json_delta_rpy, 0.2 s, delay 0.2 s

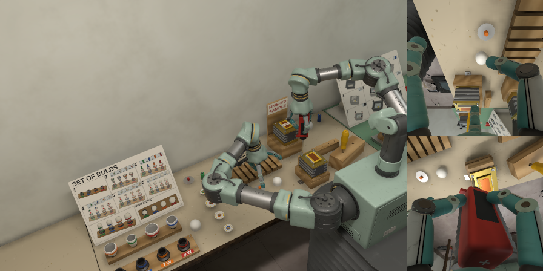R 500 -55 285, -7 -5 -100, -72 -69 8, 39, tips 0 -23 144, 25 14 146, -27 14 145. L 484 164 159, 0 -21 -98, 87 48 -11, 121, tips 0 27 146, 71 -41 147, -83 -48 140. Base. Camera -520 794 1344, 72 -28 -63, -44 -89 -12

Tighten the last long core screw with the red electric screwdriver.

{"right": {"grip": 0.17, "middle": {"middle_x": 0.2, "middle_y": 1.4, "middle_z": 0.0}}}
